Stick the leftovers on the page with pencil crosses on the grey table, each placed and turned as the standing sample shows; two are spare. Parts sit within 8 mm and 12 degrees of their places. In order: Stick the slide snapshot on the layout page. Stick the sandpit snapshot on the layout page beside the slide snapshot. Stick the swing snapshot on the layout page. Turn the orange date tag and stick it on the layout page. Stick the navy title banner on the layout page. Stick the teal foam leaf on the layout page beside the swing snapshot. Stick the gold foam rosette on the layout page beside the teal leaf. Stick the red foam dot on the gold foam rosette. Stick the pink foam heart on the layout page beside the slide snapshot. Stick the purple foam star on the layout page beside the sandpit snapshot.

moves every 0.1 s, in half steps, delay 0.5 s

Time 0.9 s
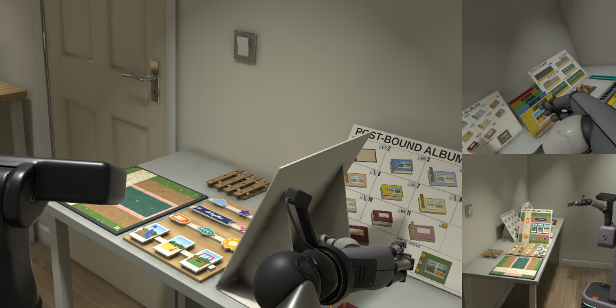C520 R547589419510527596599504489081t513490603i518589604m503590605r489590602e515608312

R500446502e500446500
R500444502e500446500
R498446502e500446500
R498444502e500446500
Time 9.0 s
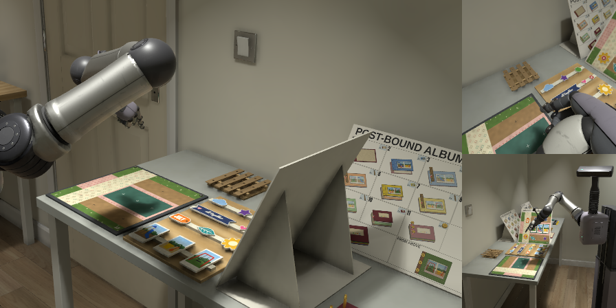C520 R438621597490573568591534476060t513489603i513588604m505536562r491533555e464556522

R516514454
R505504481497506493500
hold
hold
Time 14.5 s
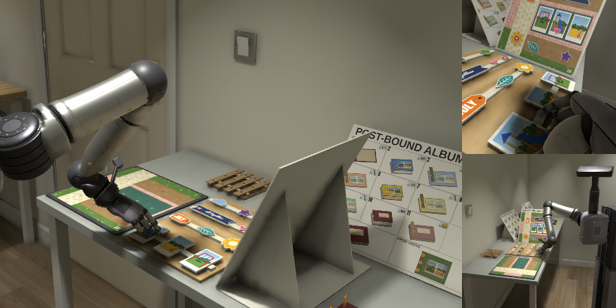C520 R454666566538582543575500434043t513501605i513578605m505536563r491534556e457572546

R498498500i499500500
hold
hold
R500498500i498499500
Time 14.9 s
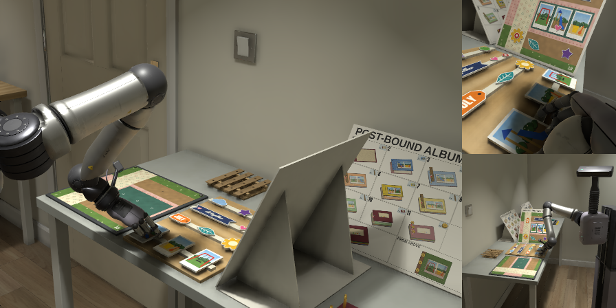C520 R454668566538582543575500434043t513501605i513578605m505536563r491534556e457574547

hold
hold
R500498502502500500500
R500496502t500503500i500495500
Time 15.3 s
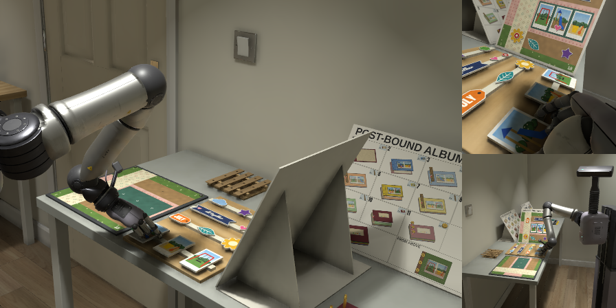C520 R454668566538582543575500434043t513501605i513578605m505536563r491534556e457573547

Rt499511500i500488500
Rt500511500i501488500
Rt500510500i501489500
Rt500499500i500499500
Rt500502500i500495500m500500499r500500499
R498500500t500507499i500491499m500500497r500500497
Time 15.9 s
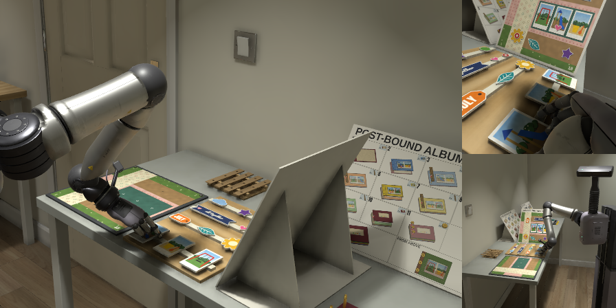C520 R455668566538582543575500434038t513504605i512573605m505536563r491534556e457573546

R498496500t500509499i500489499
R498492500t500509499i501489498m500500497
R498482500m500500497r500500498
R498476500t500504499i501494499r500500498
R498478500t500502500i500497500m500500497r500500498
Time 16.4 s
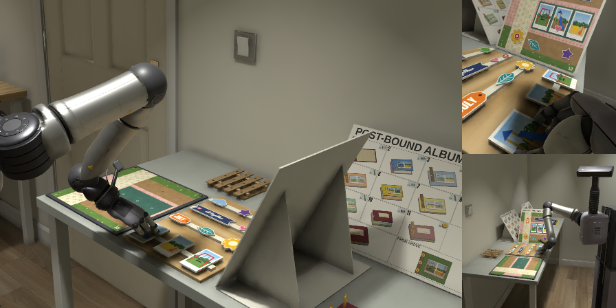C520 R455667566538582543575500434028t513510605i513566605m505537562r491534555e457573546

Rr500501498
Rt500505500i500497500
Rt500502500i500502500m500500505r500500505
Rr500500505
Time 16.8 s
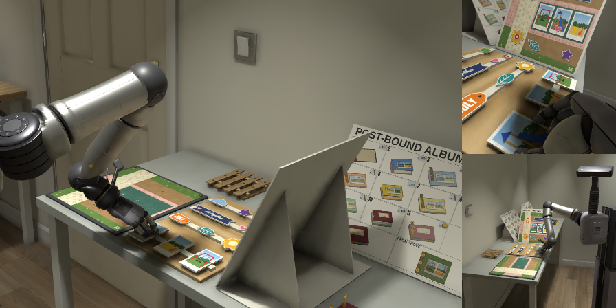C520 R455666566538582543575501434025t513512605i513563605m505537558r491534552e457571545

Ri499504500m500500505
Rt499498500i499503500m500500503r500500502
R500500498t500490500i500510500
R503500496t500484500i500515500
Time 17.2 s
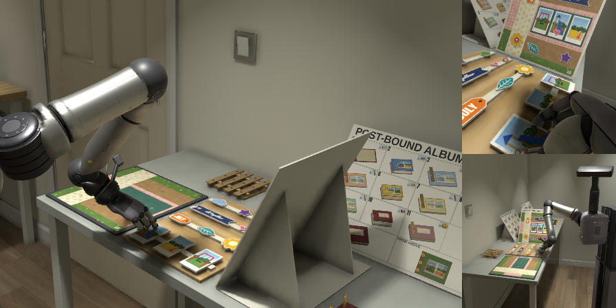C520 R455664566538582543575501434019t513517604i513559605m505537556r491535550e458570544

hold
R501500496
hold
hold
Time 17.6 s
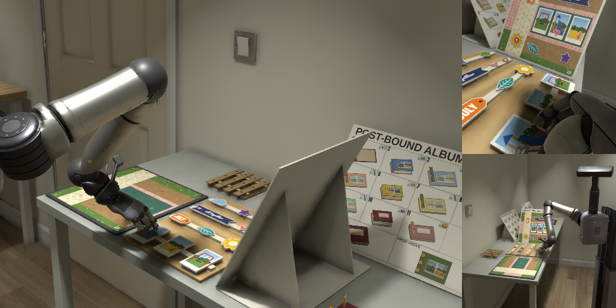C520 R455664566538582543575501434021t513516604i512563605m505536562r491534555e458570544

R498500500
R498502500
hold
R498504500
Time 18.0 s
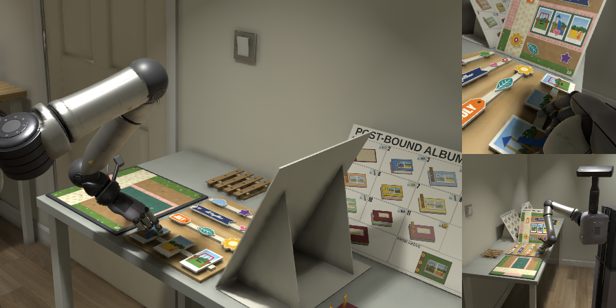C520 R455664566538582543575501434043t513502604i513577605m505536563r491534556e458570544

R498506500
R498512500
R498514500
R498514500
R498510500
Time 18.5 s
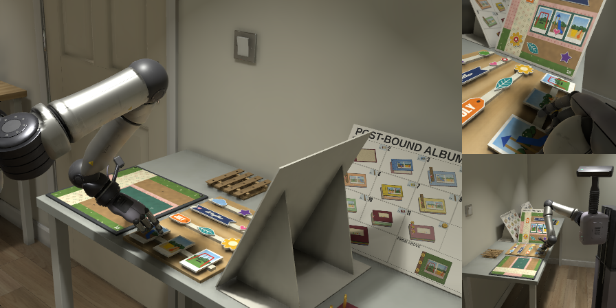C520 R455665566538582543575501434044t513501604i513577605m505536563r491534556e458570544

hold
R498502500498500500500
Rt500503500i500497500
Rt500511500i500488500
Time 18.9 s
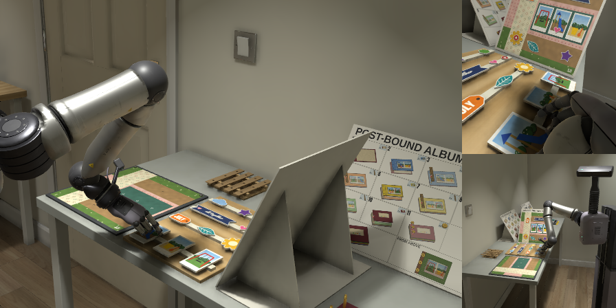C520 R455667565538582543575500434044t513501604i513577605m505536563r491534556e458572545

Rt500513500i500487500
Rt500512500i500489500
Rt499499500i500499500
Rt499503500i500494500m500500499r500500499
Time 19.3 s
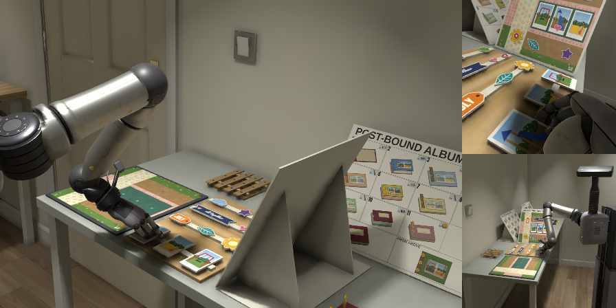C520 R455668565538582543575500434044t513501604i513577605m505536563r491534556e457573546

Rt499507499i501490499m500500497r500500497
Rt500509499i501489499
Rt500510499i501489498m500500497
Rm500500497r500500498
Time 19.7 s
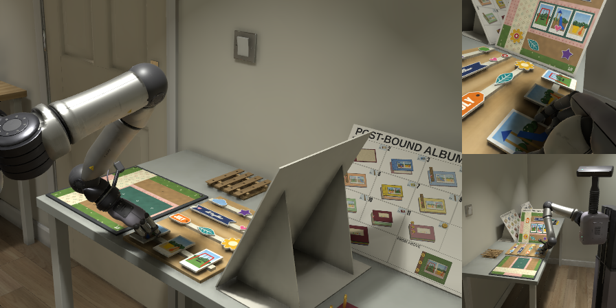C520 R455668565538582543575500434028t514511604i513567605m505536563r491534556e457573546

Rr500500498
Rm500500497r500500498
Rr500500498
R498500502
R498498502m500500498r500501498
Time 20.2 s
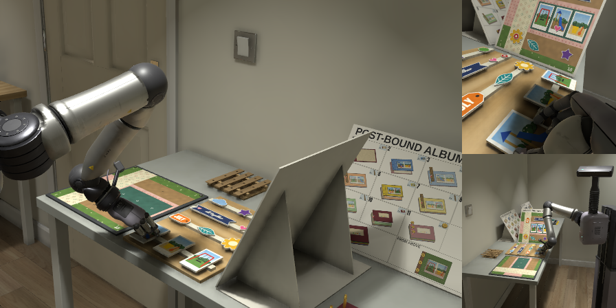C520 R455668565538582543575500434025t514512604i513563605m505536558r491534552e457573546

R498494502
R498490502t499508499m500500498r500501498
R498486500t499505500i500494500m500501498
R498480500t499503500i500496500m500501500r500501500
R498478500m500500501r500500501
Rm500500503r500500502
hold
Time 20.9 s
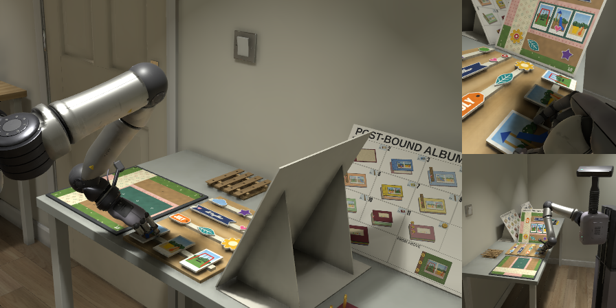C520 R455667566538582543575500434025t514512604i513563605m505536554r491535549e457572546

R498496500
hold
hold
R493488519
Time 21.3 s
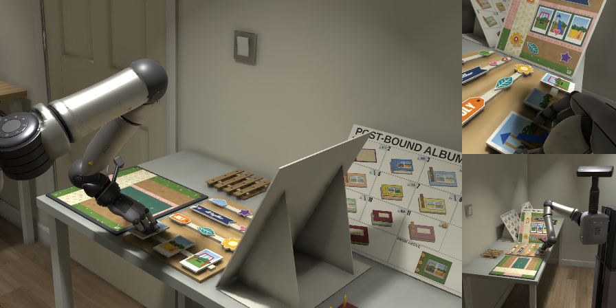C520 R455664566538582543575500434025t513512605i513562605m505537555r491535549e458570544

R485476540
R476472573500502500500
R468478594
R463486612500504500500
R460494619
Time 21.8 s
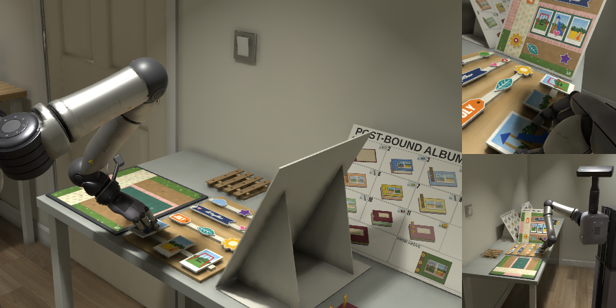C520 R455664566538582543575500434026t513512605i513562605m505537556r491535550e458569544

R460500621
R460506621502502500500t500504499
R460514617502502500500t500505499i500495499
R461520611502502500500t501506499i501494499m500500499
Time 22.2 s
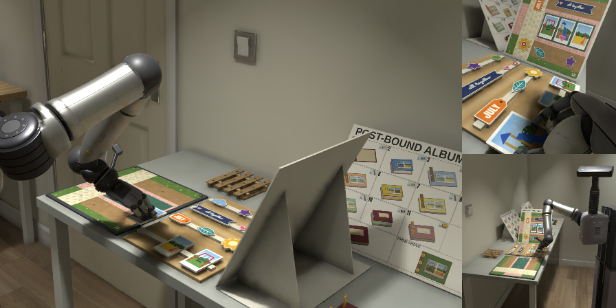C520 R451660580538582542574500433026t513512605i513562605m505537556r491535550e452569549

R466528596502502500500t500508500i501493499m500500498r500500499
R473534579t500509499i501492498r500500498
R481538554t500510499i501491498m500500498
R489536531r500501498
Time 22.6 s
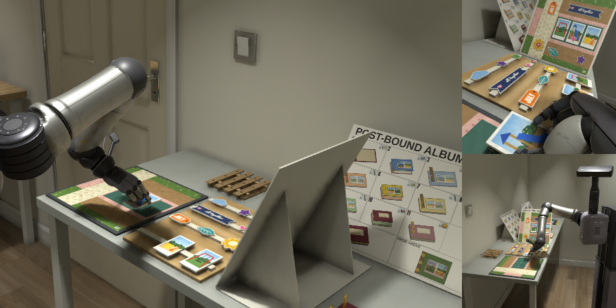C520 R445661600539582541573500431026t513512604i513562605m505537556r491535550e443574559

R496528513m500501498
R497522504t500506499i500494499
R500516500t500504500i500497500m500500501r500500501
R498514498m500499502r500499502
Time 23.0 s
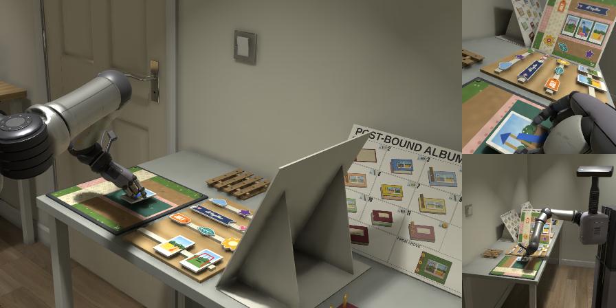C520 R440666615540582541572500430026t513512605i513562605m505537554r491535548e434584565

Rt500505500i500495500m500499503
R500512500t500506499i500494499
Rt499507499i500493499m500501500
Rt499508499i500492499r500500499
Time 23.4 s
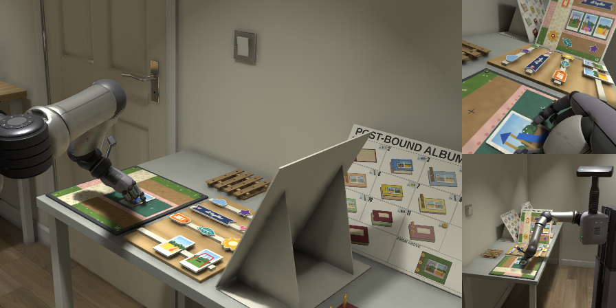C520 R440670617540582542572500431026t513512604i513563605m505538553r491536547e432587566

Rt499509499i500491498m500500498r500501498
Rt499510499m500500498
R500508500t499508499i499493499m500500499r500500499
R500502500t499501500i499501500m500499503r500499503
R500498500t499494500i499510500m500498506r500498506
R500496500t499491500i499513500m500500506r500500506
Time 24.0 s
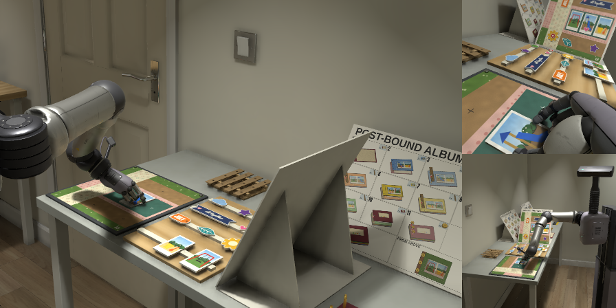C520 R439670616540581542572500431026t514512604i514562605m505538555r491535548e432588566

R500492500t499489500i499515500m500500505r500500505
R500484498500502500500t498491500i499508500m500501504r500499503
R504472490t499497500i500502500m500500503
R508460477t500501500i500499500r500499501
R518454454t500501500i501500500
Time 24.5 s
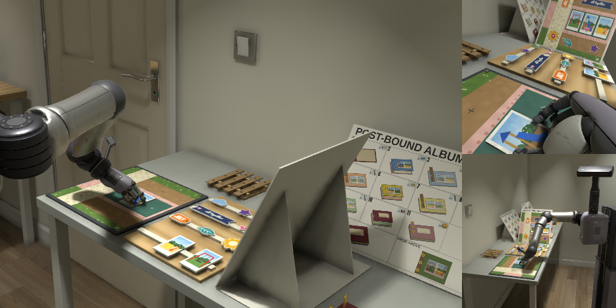C520 R439670617540582542572500431028t514511604i514565605m505536558r491534551e432587566

R531454424500498500500i500501500
R541460399i500501500
R547468384498498500500
R548474378
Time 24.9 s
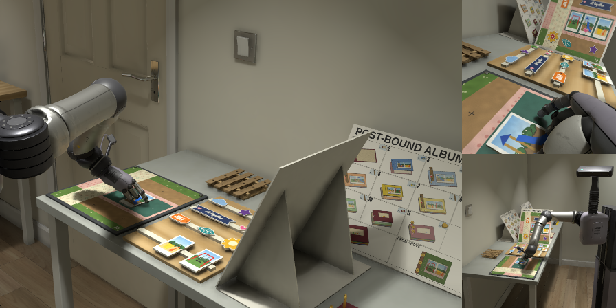C520 R440668616540582541572500430043t512501605i513577605m505537562r491534555e433584565

R551482375498498500500
R551486375e571468425
R551490375498498502500e568472420
R551494375
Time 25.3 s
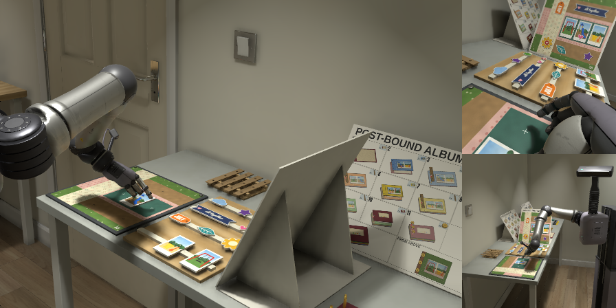C520 R445660604539582542573500431043t512502605i513577605m505537563r491534555e443574558

R551496375
R548500378
R546502382498500500500
R540506395498498500500
